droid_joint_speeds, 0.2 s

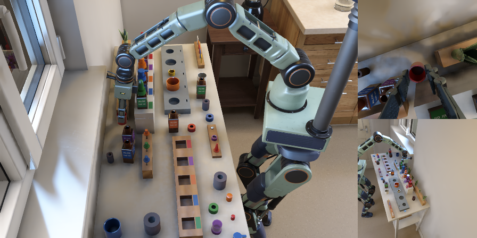R joints -16 46 -5 81 3 44 -2, 646 128 97, 16 1 -99, 21 -98 3, 38. Torso joints 403. Base. Camera 200 1086 1067, 16 -70 -69, -97 -22 0

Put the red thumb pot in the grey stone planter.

[-0.04, -0.37, 0.00, 0.26, -0.12, -0.06, -0.14, 0.75, 0.000, 0.000, 0.000, 0.00]
